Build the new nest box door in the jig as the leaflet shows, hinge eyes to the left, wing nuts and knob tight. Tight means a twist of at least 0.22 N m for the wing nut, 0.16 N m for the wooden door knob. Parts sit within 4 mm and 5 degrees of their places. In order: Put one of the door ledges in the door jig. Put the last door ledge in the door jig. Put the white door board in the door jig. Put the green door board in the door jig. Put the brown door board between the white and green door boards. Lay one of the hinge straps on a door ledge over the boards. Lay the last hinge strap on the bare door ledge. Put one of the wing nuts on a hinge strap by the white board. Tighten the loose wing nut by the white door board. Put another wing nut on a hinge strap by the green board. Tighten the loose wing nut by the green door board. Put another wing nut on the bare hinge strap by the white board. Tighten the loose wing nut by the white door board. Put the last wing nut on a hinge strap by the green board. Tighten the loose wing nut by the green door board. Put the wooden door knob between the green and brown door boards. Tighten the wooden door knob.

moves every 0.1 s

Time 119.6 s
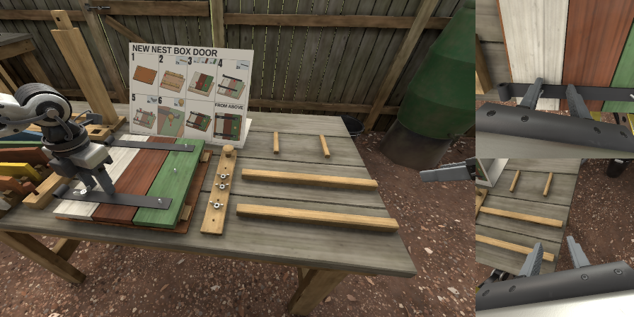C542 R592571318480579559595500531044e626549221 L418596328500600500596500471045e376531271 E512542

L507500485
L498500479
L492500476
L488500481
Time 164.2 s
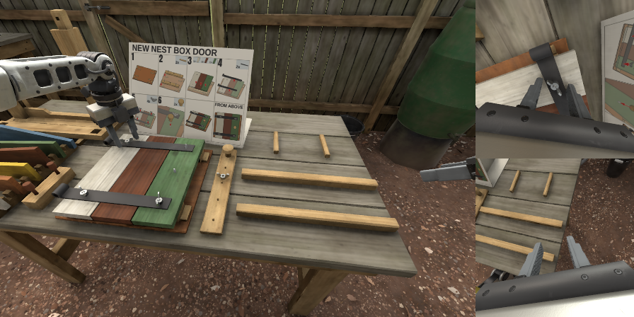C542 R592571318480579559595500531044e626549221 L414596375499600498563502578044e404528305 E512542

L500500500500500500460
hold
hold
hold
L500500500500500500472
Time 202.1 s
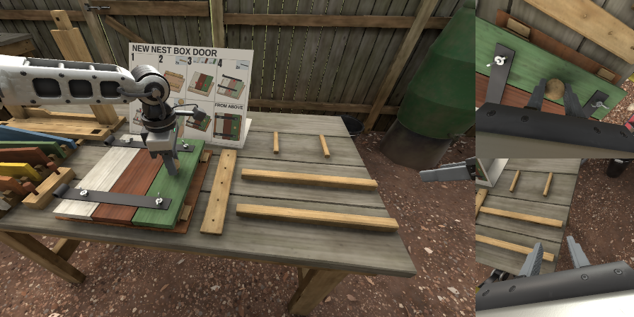C542 R592571318480578559595500531044e626549221 L457594345500600500501500400031e401522303 E512542

L499501500501556501500
L499501500501556501500
L499501501500556501500
L499501501500556501500e500500500
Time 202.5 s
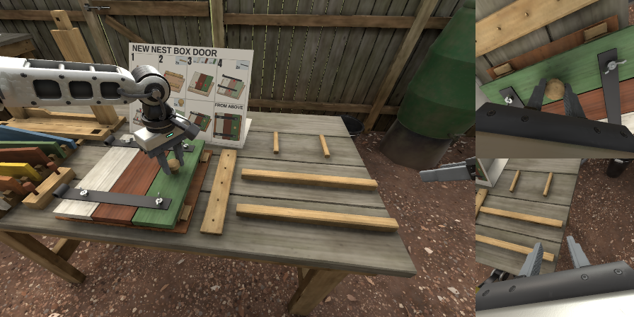C542 R592571318480578559595500531044e626549221 L457594345500600501427500432031e401522303 E512542

L499501501500556501500
L500501501500556501500
L500501501500556501500
L500501501500556501500e500500500
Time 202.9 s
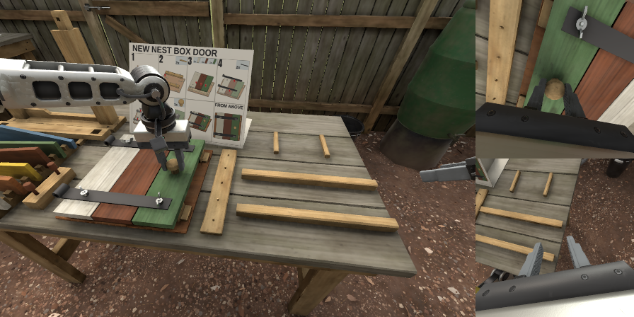C542 R592571318480578559595500531044e626549221 L457594345500600501400500508031e401523302 E512542

L500501501500552502500
L500501501500533502500
L500501501500513501512
hold
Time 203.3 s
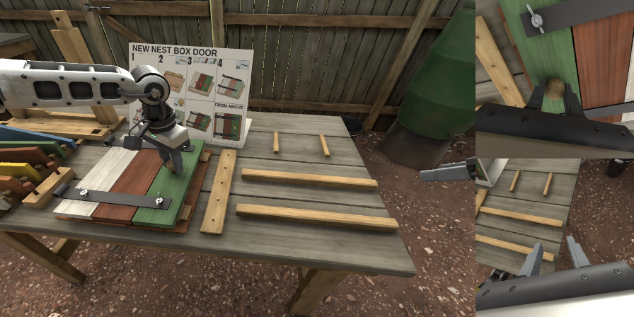C542 R592571318480578559595500531044e626549221 L457594345500600500416500555031e401523302 E512542

hold
hold
L500499500501495500500
L500499500501475500500
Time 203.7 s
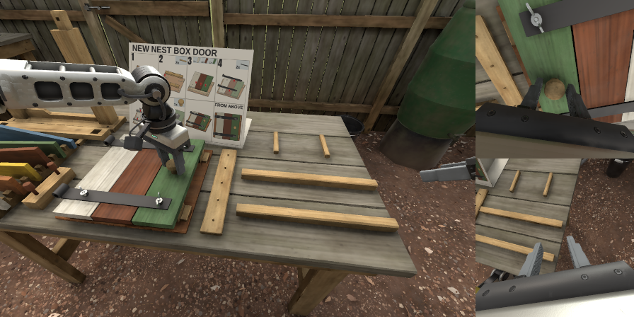C542 R592571318480579559595500531044e626549221 L457594345500600501415499553043e401523302 E512542

L500500500500453500500
L500500500500442499500e502497501
L500500500500439499500
L500499500501439499500
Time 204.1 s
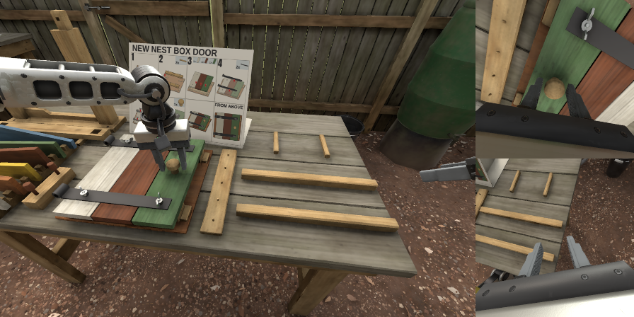C542 R592571318480578559595500531044e626549221 L457594345500600501403500478043e401522302 E512542

L500500500500439500500e502497501
L500500500500439499500
L500500500501439499500
L500500500501440499500
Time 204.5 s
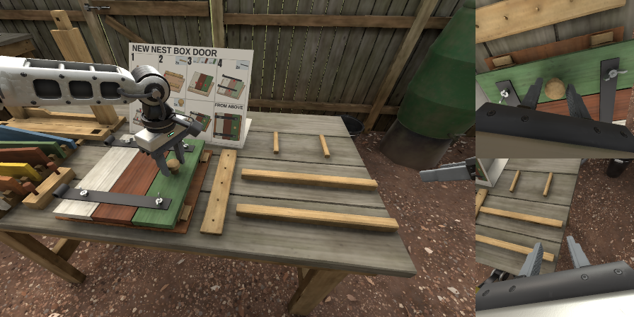C542 R592571318480578559595500531044e626549221 L457594345499600501457501410043e401522302 E512542

L500500500500440499500e501496500
L500500500500439499500
L500500500500439500500
L500501500500440500500
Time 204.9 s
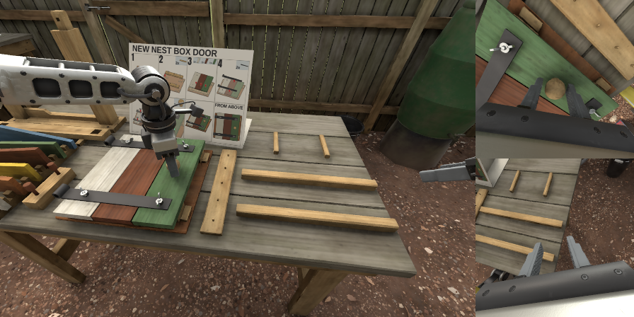C542 R592571318480578559595500531044e626549221 L457594345499600501544501410043e401521303 E512542

L501500500501440499500e501496500
L500500500501439499500
L500500500500439499500
L500500500500439500500
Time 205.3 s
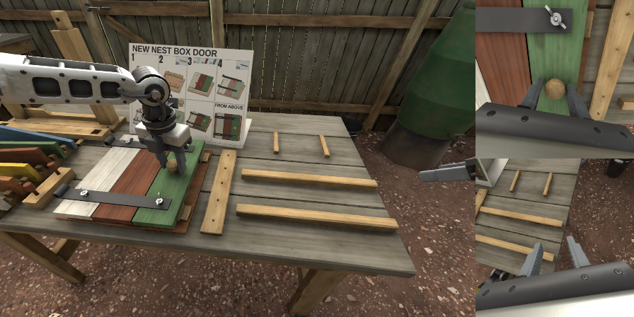C542 R592571318480578559595500531044e626549221 L457595345500600501598500478043e402520303 E512542

L500500500500440500500e502494500
L500500500500440499500
L500500500501439499500
L500500500501439500500
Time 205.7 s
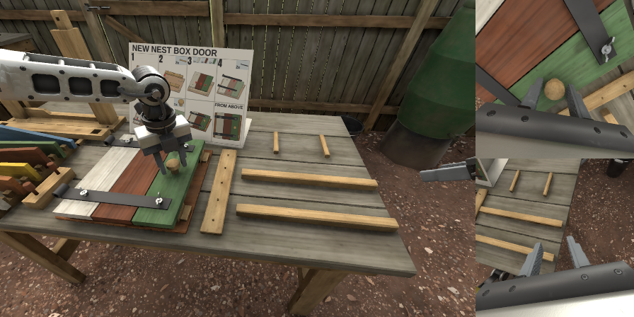C542 R592571318480579559595500531044e626549221 L457594345500600501578500563043e402518303 E512542

L500500500500439500500e501496500
L500500500500440499500
L500500500500444499500
L500500500500464499500
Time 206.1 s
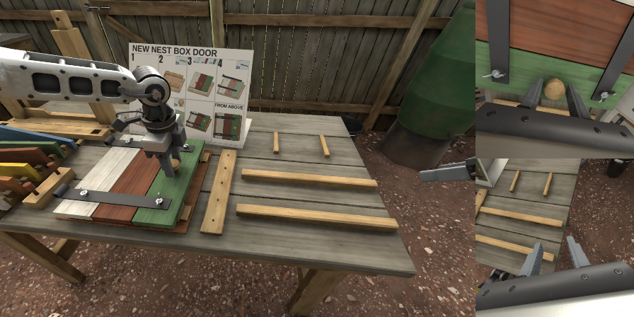C542 R592571318480578559595500531044e626549221 L457595345499600501502499600043e403518303 E512542

L500500500500486500460
L500500500500498500460
L500500500500501500460
L500500500500501500490
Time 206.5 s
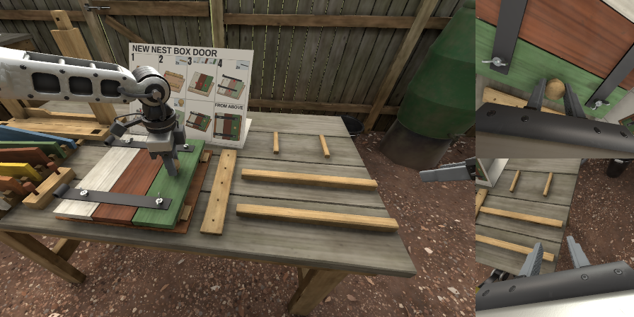C542 R592571318480578559595500531044e626549221 L457595345500600501490499599032e403518303 E512542

L500500500500500500490
L500500500500500500490
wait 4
L500500500500523500500e501498500
L500500500500546501500
L500500500500555501500
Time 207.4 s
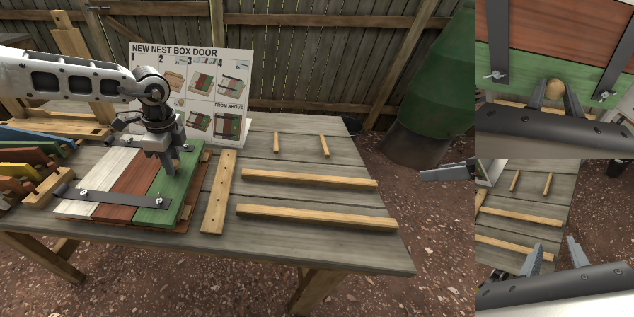C542 R592571318480579559595500531044e626549221 L457594345499600501523499597031e403517303 E512542

L500500500499556501500
L500500500499556501500
L500500500499556501500e501501501
L500500500499556501500
